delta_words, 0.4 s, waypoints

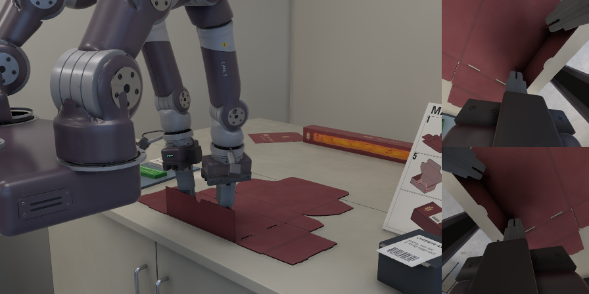R 3 429 1150, -5 99 15, 94 -1 35, 2. L -81 430 1240, 13 99 -5, -42 1 -91, 2. Base. Camera 486, 0 25 97, 100 1 0

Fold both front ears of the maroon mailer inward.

R right 24 down 4 away 3 tipnear 3 cw 26 open 20 L right 4 down 3 away 28 ccw 27 tipleft 2 open 13 B500500500
